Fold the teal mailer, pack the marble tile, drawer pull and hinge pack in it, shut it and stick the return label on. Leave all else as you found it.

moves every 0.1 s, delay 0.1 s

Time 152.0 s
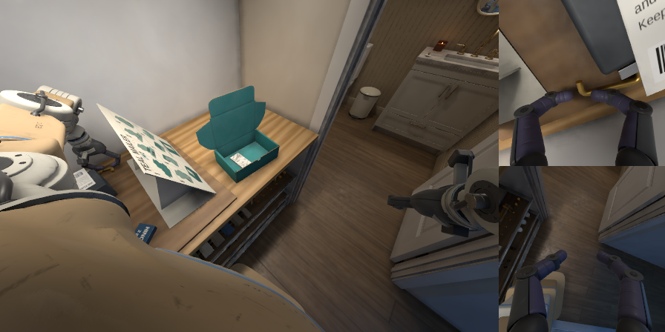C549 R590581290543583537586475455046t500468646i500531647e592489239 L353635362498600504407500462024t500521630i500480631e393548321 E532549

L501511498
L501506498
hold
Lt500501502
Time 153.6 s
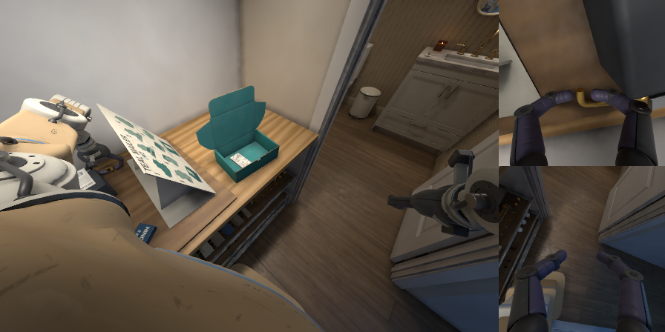C549 R590581290543583537586475455046t500468646i500531647e592489239 L353640362498600503416500445024t500521630i500480631e395553322 E532549

hold
hold
hold
L501499498
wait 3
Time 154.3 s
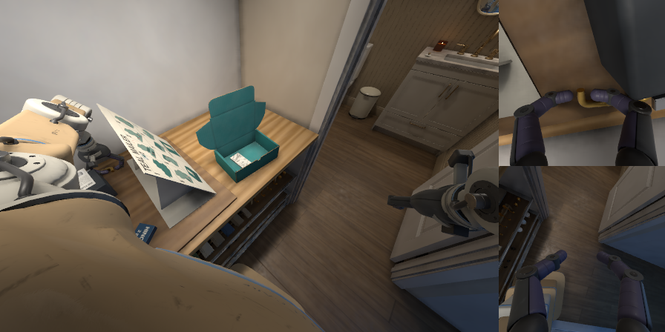C549 R590581290543583537586475455046t500468646i500531647e592489239 L353640362498600503416500445024t500521630i500480631e395554322 E532549

L501499497
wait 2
L501499497t500495500i500505500
L501500497
hold
Lt500497500i500505500
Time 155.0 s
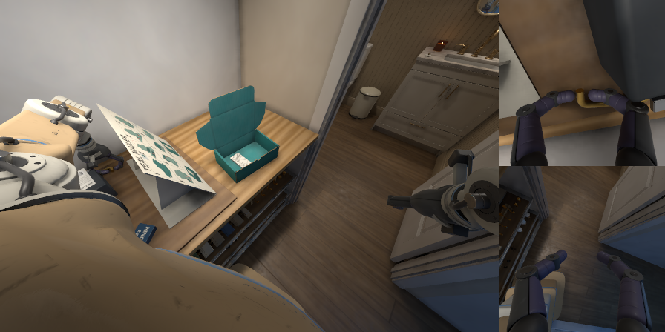C549 R590581290543583537586475455046t500468646i500531647e592489239 L353640362498600503416500445017t500517630i500483630e395554322 E532549

L502500498i500505500
Lt500497500
Lt500497500i500499500
Lt500497500
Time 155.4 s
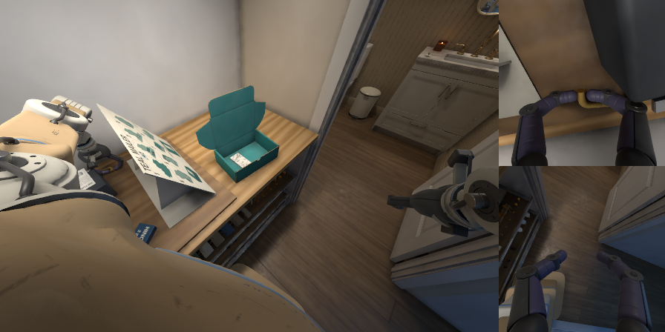C549 R590581290543583536586475455046t500468646i500531647e591489239 L353640362498600503416500445012t500514630i500486630e395554322 E532549

Lt500497500
Lt500497501
Lt500497501
Lt500497501
L503501499t500497500
Lt500497498i500507497
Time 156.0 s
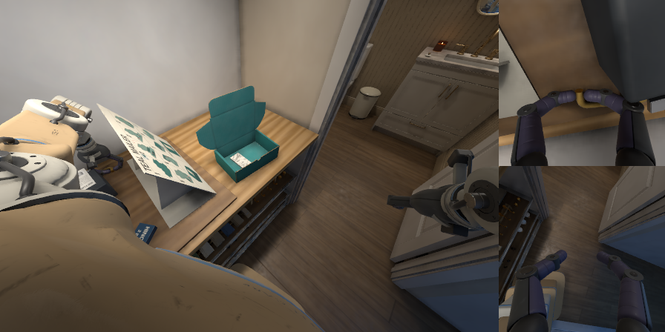C549 R590581290543583537586475455046t500468646i500531647e592489240 L352640362498600503416499445011t500511630i500484630e395554322 E532549

L503500499t500492494i500516491
Lt500488492i500521487
Li500519488
L502499498i500519490
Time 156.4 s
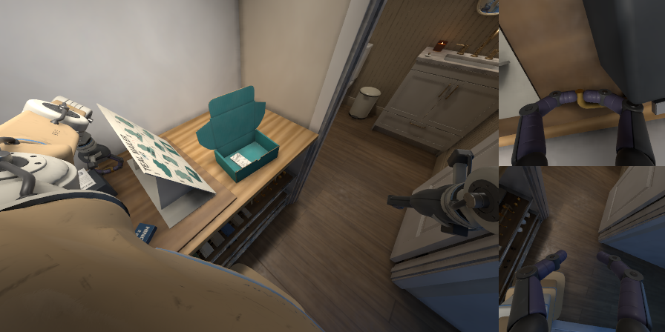C549 R590581290543583536586475455046t500468646i500531647e592489239 L353640362498600503416500445006t500509628i500487628e395554322 E532549

L502500498t500488493
hold
hold
hold
L501494498
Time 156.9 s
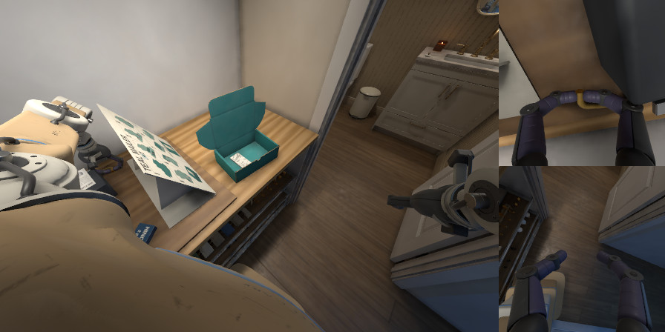C549 R590581290543583537586475455046t500468646i500531647e592489239 L353641362498600503416500445005t500509628i500487629e395554322 E532549

L502488499
L502476500500501500500
L503467502501503499500
L506469502503510498500
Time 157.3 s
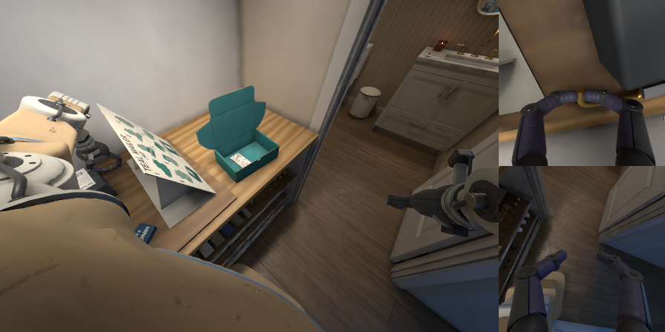C549 R590581290543583536586475455046t500468646i500531647e592489239 L353636362498600503416500446005t500510630i500488629e396552323 E532549

L508476501504518497500t500487490i500518489
L509483499505521496500e489486494
L510487497505522496500e485486488
L511492494505520496500e479488481
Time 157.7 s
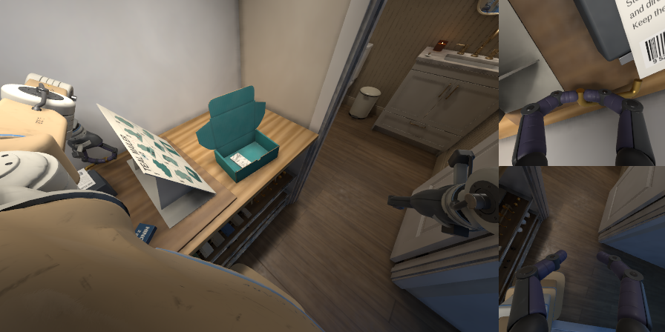C549 R590581290543583536586475455046t500468646i500531647e592489239 L355626364504600508407506465005t500510630i500488629e394545322 E532549

L511494493505518497500e474490474
L511492493505517499500e473489468
L514491491506519500500e474485465
L517493489506521499500e480485469
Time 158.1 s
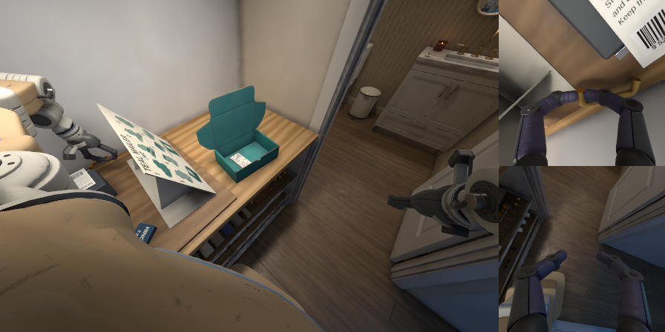C549 R590581290543583536586475455046t500468646i500531647e592489239 L359624363510599513401511493005t500510630i500488629e383540311 E532549

L519496487506523498500e485485474
L519497485505523499500
L519496483505523500500
L518496482505523501500
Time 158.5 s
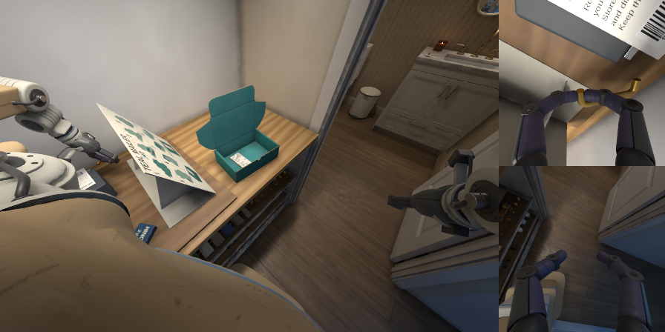C549 R590581290543583536586475455046t500468646i500531647e592489239 L367622358516597517404511526005t500510630i500488629e376533298 E532549

L517497481504523501500t500487489i500517490
L518496479504523502500
L520496476504523502500
L523497472503522502500
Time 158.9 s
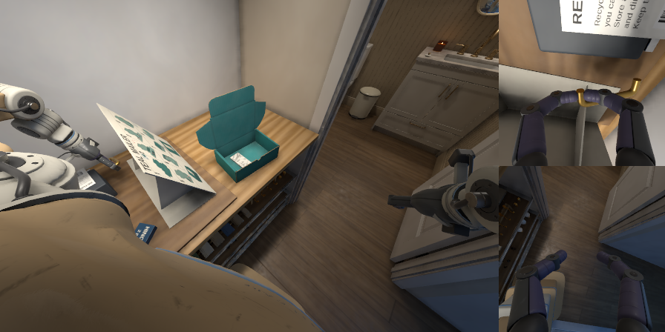C549 R590581290543583536586475455046t500468646i500531647e592489239 L374621351519597517418506557005t500510630i500488629e373529289 E532549

L526497468503519501500
L527497466503515501500
L525497467502513501500
L520497474501510500500
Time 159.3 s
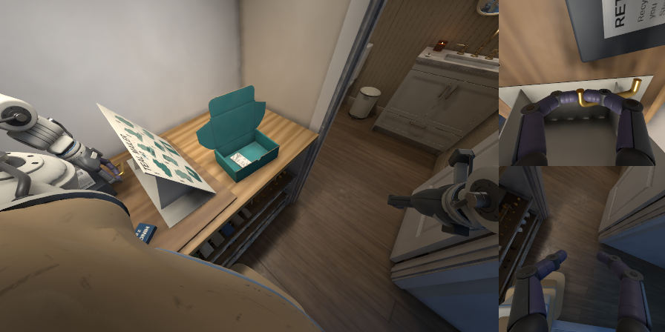C549 R590581290543583536586475455046t500468646i500531647e592489239 L385620338521597516437501578005t500510630i500488629e371524279 E532549

L511498485501505500500
hold
L501498498500501499500
hold
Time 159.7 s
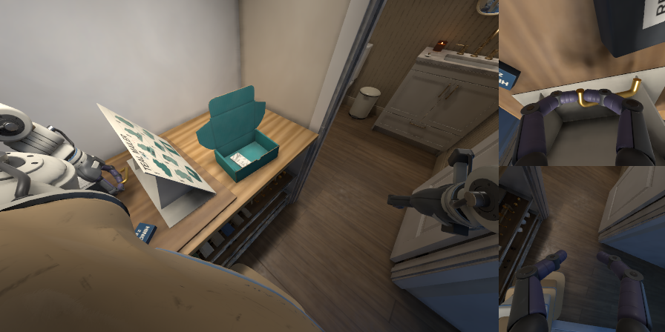C549 R590581290543583536586475455046t500468646i500531647e592489240 L390620332521597515445499583005t500510630i500488629e371522274 E532549

L500498499500500500500
B501499501
Lt500486489i500517491 B506495507
B515488516
